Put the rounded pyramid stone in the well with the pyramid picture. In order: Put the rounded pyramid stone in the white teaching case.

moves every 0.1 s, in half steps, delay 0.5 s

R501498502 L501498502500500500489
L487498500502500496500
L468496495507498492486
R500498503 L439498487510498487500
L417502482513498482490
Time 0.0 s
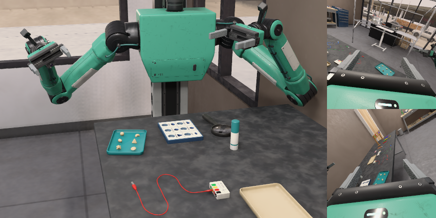C521 R405582575549507413419540457110e375644688 L546563561420508441440489579110e637628632

L400512480517496476500
L396522478517496474489
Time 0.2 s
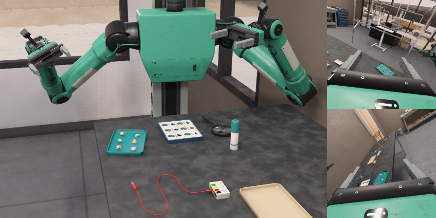C521 R405582575549507413419541458110e375644688 L545563561420508441440489579099e637628632

L397534480519496472500
L403544480520496474489
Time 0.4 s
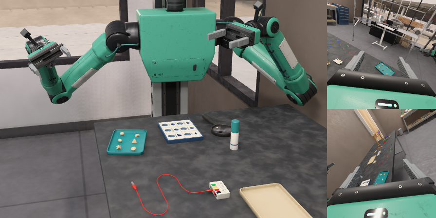C521 R405582575549507413419541458110e375644688 L541562560421512441439488579088e636626629

L407556482519496475500
L412568483519496475489
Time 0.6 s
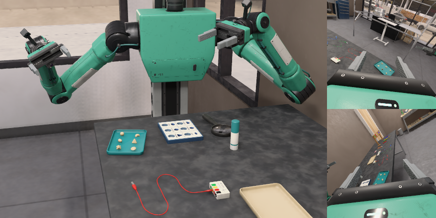C521 R405582575549507413419541458110e375644688 L531563557422521441438489578078e631621621

L421576484517496474500
L428582486517496474489
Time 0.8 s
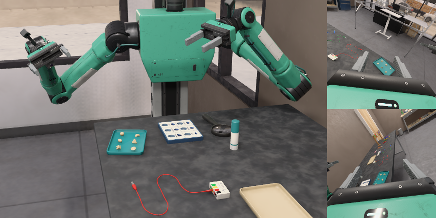C521 R405582575549507413419541458110e375644688 L520566554425532442436490576067e624615613

L432590488520496474500
L437594489520496474500
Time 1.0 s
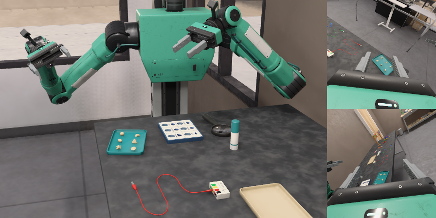C521 R405582575549507413419541458110e375644688 L510571552430543443434490574056e616610606

L444596491519496475500
L451598493519496475500
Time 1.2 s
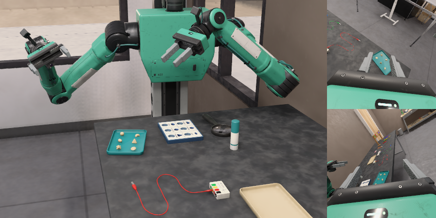C521 R405582575549507413419541458110e375644688 L503577550434551445432491573045e608608602

L455600495519496475500e432512495
L459596494517496476500
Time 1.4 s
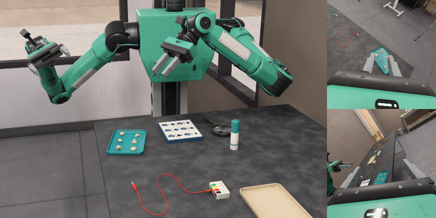C521 R405582575549507413419541458110e375644688 L493588548441563449430493571034e601606599

L468584498514496479500
L479562499510498484500
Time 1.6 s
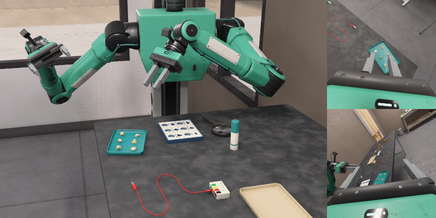C521 R405582575549507413419541458110e375644688 L486598546448571453429495570034e593605597

L490536500505498491500
L498514501
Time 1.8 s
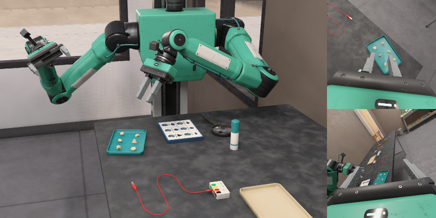C521 R405582575549507413419541458110e375644688 L481609545456579457427496568034e587605595

L501500502
hold
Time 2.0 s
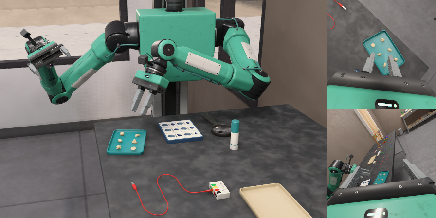C521 R405582575549507413419541458110e375644688 L477619544463585462426498567034e580607595

hold
hold
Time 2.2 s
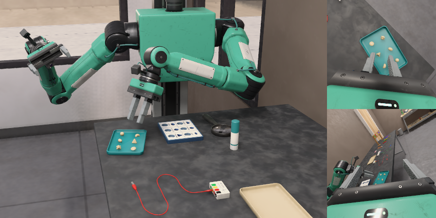C521 R405582575549507413419541458110e375644688 L475624544467588464426499567034e575607595

hold
L502496503
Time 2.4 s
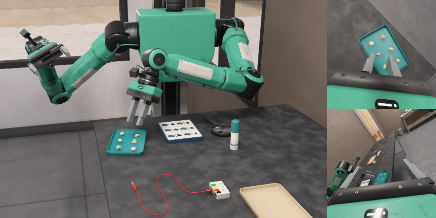C521 R405582575549507413419541458110e375644688 L475626544469588465425500566034e574607595

hold
L502496503
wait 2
L499506493500500500490
L498518484
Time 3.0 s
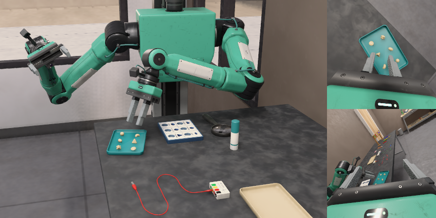C521 R405582575549507413419541458110e375644688 L475626544469588465425500566034e574607595

L496534482500498500500
L499546486500496500500
L498546491
L502538496
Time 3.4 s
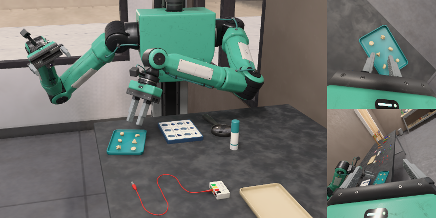C521 R405582575549507413419541458110e375644688 L475626544469588465425500566034e574607595

L501528502
L501520502
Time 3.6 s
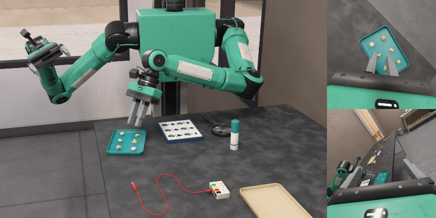C521 R405582575549507413419541457110e375644688 L475627543469588465425500566024e573607595

L501512502
L501506502
